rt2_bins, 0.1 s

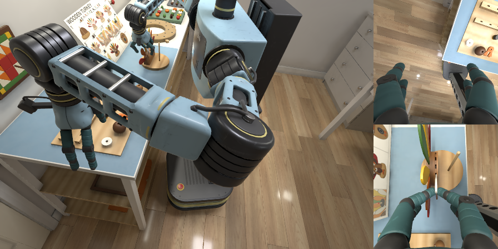R 321 -348 920, -10 -41 -90, -97 25 0, 0, tips 19 -7 131, 19 9 131, -19 38 131, -19 -38 131. L 420 343 1073, 0 0 -100, 0 -100 0, 112, tips 19 66 131, 19 -66 131, -19 -66 131, -19 66 131. Base. Camera 258 643 1468, -13 -64 -75, -99 11 8

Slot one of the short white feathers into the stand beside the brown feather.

0 128 128 126 128 128 128 255 128 128 128 128 128 128 128 128 128 128 128 128 128 128 128 128 128 128 0 128 128 128 128 128 128 128 128 128 128 128 128 128 128 128
